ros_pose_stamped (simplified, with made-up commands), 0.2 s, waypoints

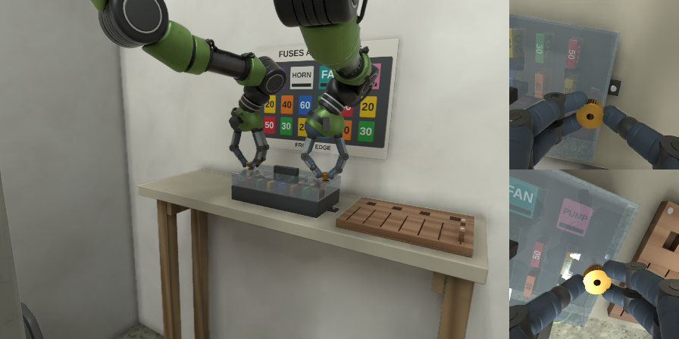R 590 -108 942, -1 -7 -100, 44 -90 6, 13, tips 0 -15 144, 12 16 146, -12 14 145. L 592 111 941, 1 -9 -100, -7 99 -9, 13, tips 0 15 143, 12 -14 145, -12 -16 146. Base. Camera -151 -390 1118, 82 53 -22, 55 -84 1
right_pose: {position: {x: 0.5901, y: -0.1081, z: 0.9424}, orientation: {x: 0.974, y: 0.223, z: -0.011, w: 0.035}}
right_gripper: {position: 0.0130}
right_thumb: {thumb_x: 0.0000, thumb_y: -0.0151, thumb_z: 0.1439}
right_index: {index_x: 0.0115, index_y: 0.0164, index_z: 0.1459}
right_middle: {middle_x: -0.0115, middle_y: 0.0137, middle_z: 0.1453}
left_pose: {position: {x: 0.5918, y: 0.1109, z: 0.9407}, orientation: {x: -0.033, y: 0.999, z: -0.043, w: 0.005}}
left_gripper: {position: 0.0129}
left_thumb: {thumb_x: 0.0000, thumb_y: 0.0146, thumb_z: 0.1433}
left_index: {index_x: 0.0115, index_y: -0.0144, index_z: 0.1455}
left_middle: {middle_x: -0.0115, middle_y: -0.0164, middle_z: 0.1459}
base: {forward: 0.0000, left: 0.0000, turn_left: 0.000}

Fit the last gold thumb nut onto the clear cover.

right_pose: {position: {x: 0.5916, y: -0.1073, z: 0.9425}, orientation: {x: 0.999, y: -0.037, z: -0.016, w: 0.028}}
right_gripper: {position: 0.0005}
right_thumb: {thumb_x: 0.0000, thumb_y: 0.0002, thumb_z: 0.1377}
right_index: {index_x: 0.0115, index_y: 0.0026, index_z: 0.1408}
right_middle: {middle_x: -0.0115, middle_y: -0.0006, middle_z: 0.1396}
left_pose: {position: {x: 0.5946, y: 0.1116, z: 0.9409}, orientation: {x: 0.227, y: 0.973, z: -0.040, w: -0.003}}
left_gripper: {position: 0.0005}
left_thumb: {thumb_x: 0.0000, thumb_y: -0.0044, thumb_z: 0.1343}
left_index: {index_x: 0.0115, index_y: 0.0007, index_z: 0.1394}
left_middle: {middle_x: -0.0115, middle_y: 0.0005, middle_z: 0.1389}
base: {forward: 0.0001, left: -0.0001, turn_left: 0.000}
